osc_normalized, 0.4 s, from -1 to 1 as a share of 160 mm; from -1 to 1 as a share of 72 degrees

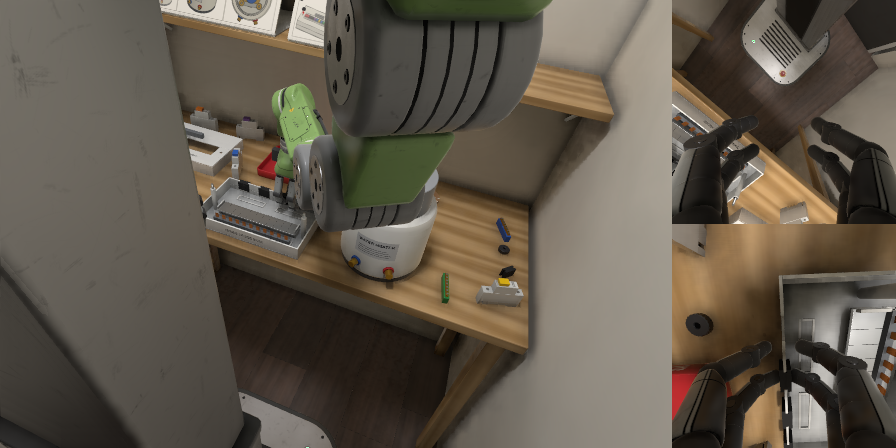R 498 89 809, -1 0 -100, -100 1 1, 25, tips 19 -21 146, 18 20 147, -18 13 145, -18 -11 144. L 194 191 918, 0 0 -100, -71 71 0, 58, tips 18 37 146, 18 -37 147, -18 -37 146, -18 37 147. Base. Camera -196 -233 1442, 70 20 -68, 35 -93 8

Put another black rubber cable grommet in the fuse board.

[0.000, 0.000, 0.000, 0.000, 0.000, 0.000, 0.59, 0.000, 0.000, 0.000, 0.000, 0.000, 0.000, 0.000, 0.186, 0.038, 0.000, -0.168, 0.027, 0.000, 0.000, 0.000, 0.000, 0.000, 0.000, 0.08, 0.000, 0.000, 0.000, 0.000, 0.000, 0.000, 0.000, 0.000, 0.000, 0.000, 0.000, 0.000, 0.000, 0.000, 0.000]
